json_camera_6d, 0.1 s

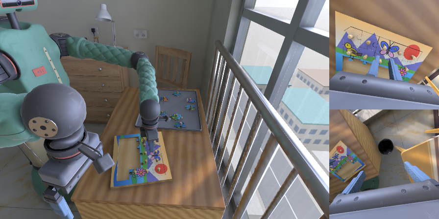R -176 174 407, -2 82 57, -26 54 -80, 110. L -64 173 862, -2 83 56, 26 55 -80, 25. Base. Camera 702, 2 -83 -56
{"right": {"position": [-0.176, 0.174, 0.407], "rotation": [0.964, 0.166, -0.205, -0.263, 0.540, -0.799], "gripper": 0.110}, "left": {"position": [-0.064, 0.173, 0.862], "rotation": [0.964, -0.134, 0.228, 0.264, 0.546, -0.795], "gripper": 0.025}, "base": [0.000, 0.000, 0.000]}

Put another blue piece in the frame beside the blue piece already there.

{"right": {"position": [-0.176, 0.174, 0.407], "rotation": [0.965, 0.165, -0.206, -0.263, 0.540, -0.799], "gripper": 0.110}, "left": {"position": [-0.033, 0.142, 0.907], "rotation": [0.964, -0.132, 0.229, 0.264, 0.549, -0.793], "gripper": 0.025}, "base": [0.000, 0.000, 0.000]}
